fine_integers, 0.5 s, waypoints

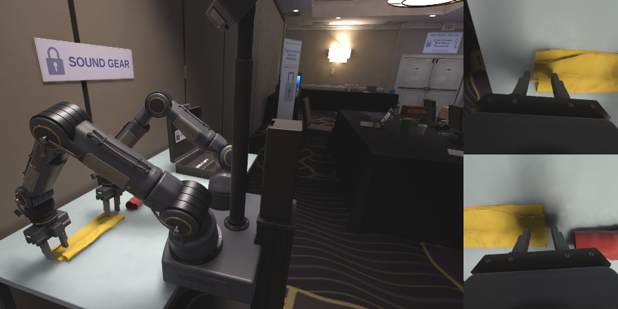R 517 -25 30, 0 9 -100, -3 -100 -9, 43. L 526 221 31, -1 -9 -100, -3 -100 9, 43. Base. Camera -180 699 615, 23 -91 -33, -96 -26 4
51718,-2545,3018,-30555,514,38,4266,52608,22075,3108,30548,-539,-70,4304,0,0,0

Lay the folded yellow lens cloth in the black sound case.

51663,-2538,1125,-30536,531,4,4236,52500,22043,1198,30568,-546,-82,4304,-31,-65,-2
